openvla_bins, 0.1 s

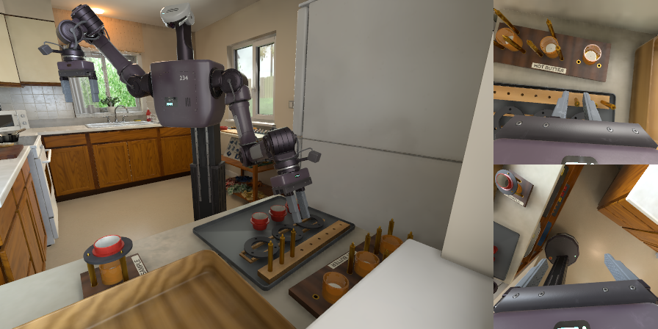R -579 -231 845, 1 96 26, -96 -6 27, 110. L 146 137 643, 26 96 -4, -75 18 -64, 27. Base. Camera 452, -1 -97 -26

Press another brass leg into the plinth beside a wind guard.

128 128 128 128 128 128 255 124 130 130 128 128 128 62 128 128 128
